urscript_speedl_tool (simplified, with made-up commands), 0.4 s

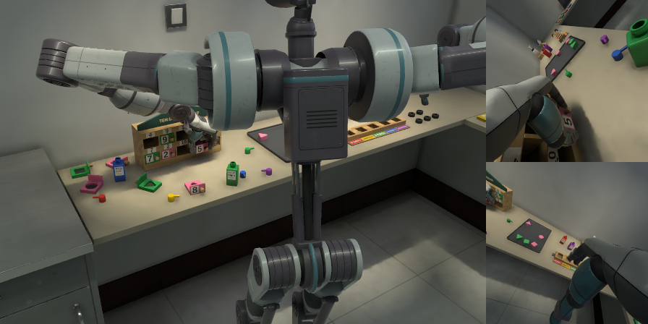R 601 571 1521, 0 100 -1, -40 1 92, 119, tips 21 -14 152, 30 130 154, 6 130 155. L -143 845 1600, -15 96 25, -85 1 -52, 35, tips 23 -20 153, 21 -95 155, 9 -56 79. Camera 897, 1 49 87, 100 -2 0

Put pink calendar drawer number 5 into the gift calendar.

right: speedl(in_tool([0.000, 0.000, 0.000, 0.00, 0.00, 0.00]), a=5)
right: rq_move(0)
right: set_thumb([0.000, 0.000, 0.000])
right: set_index([0.000, 0.000, 0.000])
right: set_middle([0.000, 0.000, 0.000])
left: speedl(in_tool([0.048, -0.010, -0.014, 0.02, -0.19, 0.09]), a=5)
left: rq_move(167)
left: set_thumb([-0.003, 0.010, 0.002])
left: set_index([0.000, -0.006, 0.000])
left: set_middle([-0.001, 0.004, 0.028])
